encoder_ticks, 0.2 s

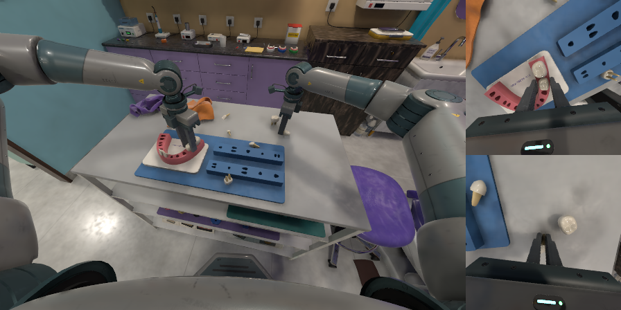R joints 87 31 -91 79 -92 87 -19, 706 -203 14, 0 0 -100, 92 -39 0, 11. L joints 110 40 -113 115 -80 74 39, 538 192 69, -2 -1 -100, -53 -85 2, 34. Torso joints 657. Base. Camera 133 4 517, 63 3 -77, 5 -100 0
3041,2401,1014,2950,1001,3041,1833,11,3295,2503,757,3361,1143,2889,2487,34,657,0,0,2048

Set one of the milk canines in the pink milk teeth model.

3045,2404,1018,2955,1007,3045,1846,0,3302,2504,761,3360,1151,2896,2484,40,657,0,0,2048
